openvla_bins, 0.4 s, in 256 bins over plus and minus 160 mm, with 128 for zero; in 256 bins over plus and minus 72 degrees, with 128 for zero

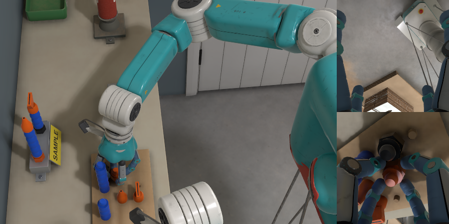R -120 140 1237, -10 72 69, 94 -15 30, 30, tips 0 -21 123, 22 0 123, 0 22 123, -22 0 123. L 28 258 872, 0 59 81, -25 -78 57, 126, tips 0 73 123, 73 0 123, 0 -73 123, -73 0 123. Base. Camera 1965, 0 -59 -81

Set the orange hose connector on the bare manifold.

128 129 129 128 128 128 22 128 129 128 126 128 128 128 128 128 134 128 127 128 128 128 128 128 128 255 128 128 128 128 128 128 128 128 128 128 128 128 128 128 128
